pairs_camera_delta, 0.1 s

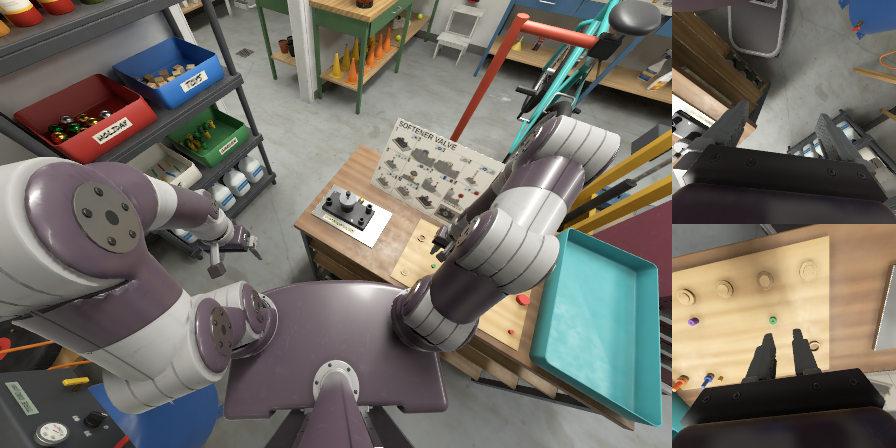R 352 99 778, -1 48 88, -84 -48 25, 26. L -256 82 610, 0 48 88, -100 3 -1, 94. Base. Camera 855, 0 -48 -88

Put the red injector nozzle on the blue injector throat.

R: position x=+43 y=+42 z=-15 rotation rx=-0.4 ry=+0.4 rz=-0.2 | L: rotation rx=+0.1 ry=-0.1 rz=+0.1 | base forward=+0 left=+0 turn_left=+0.0
